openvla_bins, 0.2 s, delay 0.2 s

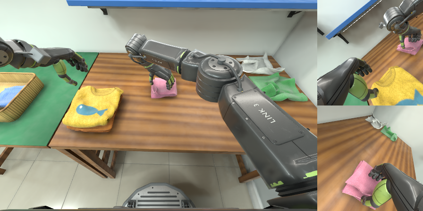R 7 -108 654, -11 55 83, 99 1 13, 60, tips 15 9 124, 21 84 125, 4 85 125, -12 84 122, -28 87 109. L -285 -108 485, 12 49 86, -27 85 -45, 49, tips 15 -15 124, 21 -79 125, 4 -79 125, -12 -80 121, -27 -82 109. Base. Head 0 52. Camera 489, 0 -62 -78

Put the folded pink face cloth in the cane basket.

125 129 125 127 122 133 160 128 128 128 128 128 128 128 128 128 128 128 128 128 128 128 128 128 128 128 128 128 131 128 128 128 128 128 128 128 128 128 128 128 128 128 128 128 128 128 128 128 128
